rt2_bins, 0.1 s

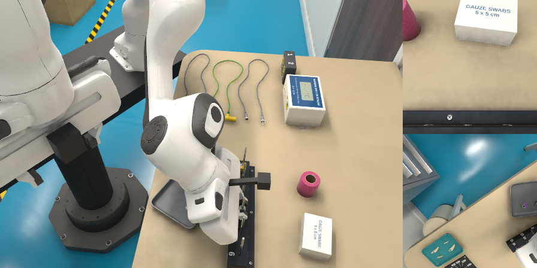R 599 -203 345, 0 0 -100, 0 100 0, 80. L 756 43 66, 50 36 -79, 59 -81 0, 17. Camera 939 -289 725, -45 49 -75, 74 67 0

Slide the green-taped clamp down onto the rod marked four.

0 128 128 128 128 128 128 0 128 128 122 128 128 128 219
